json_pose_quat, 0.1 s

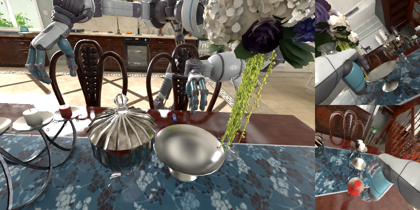R 913 161 259, -2 9 -100, 99 17 0, 70, tips 21 13 153, 30 103 154, 6 103 154. L 597 535 157, 53 45 -72, -54 -47 -69, 57, tips 21 -19 153, 30 -96 155, 6 -97 154. Camera 1070 756 441, -66 -57 -49, -67 74 4
{"right": {"position": [0.913, 0.161, 0.259], "rotation": [0.036, -0.643, -0.764, -0.029], "gripper": 0.070, "thumb": [0.021, 0.013, 0.153], "index": [0.030, 0.103, 0.154], "middle": [0.006, 0.103, 0.154]}, "left": {"position": [0.597, 0.535, 0.157], "rotation": [0.338, -0.843, 0.386, -0.160], "gripper": 0.057, "thumb": [0.021, -0.019, 0.153], "index": [0.030, -0.096, 0.155], "middle": [0.006, -0.097, 0.154]}}

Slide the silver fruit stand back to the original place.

{"right": {"thumb": [0.021, 0.012, 0.153], "index": [0.030, 0.104, 0.154], "middle": [0.005, 0.104, 0.154]}, "left": {"position": [0.582, 0.527, 0.173], "rotation": [0.338, -0.844, 0.386, -0.157], "gripper": 0.070, "thumb": [0.022, -0.013, 0.153], "index": [0.030, -0.102, 0.155], "middle": [0.006, -0.103, 0.154]}}
